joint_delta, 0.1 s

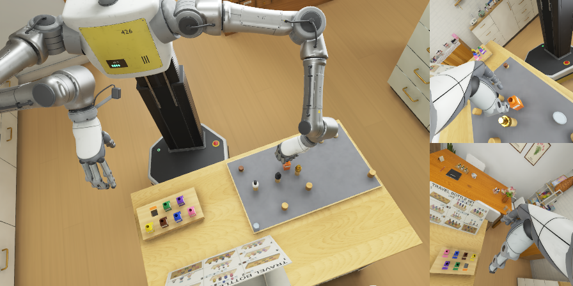R joints 99 42 -65 104 -109 94 -99, 562 11 548, 0 0 -100, 100 0 0, 104, tips 9 -10 133, 25 112 135, 7 113 135, -11 113 131. L joints 8 83 -41 91 126 -56 -100, 382 540 113, 0 -1 -100, -10 99 -1, 21, tips 14 -24 134, 16 -77 136, 7 -47 80, -11 -43 71. Torso joints 875. Base. Camera 951 365 1253, -51 -9 -86, 5 99 -13

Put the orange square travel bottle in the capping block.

L500490498485494496493499t500500500i500500500m500500500r500500500 B500500500
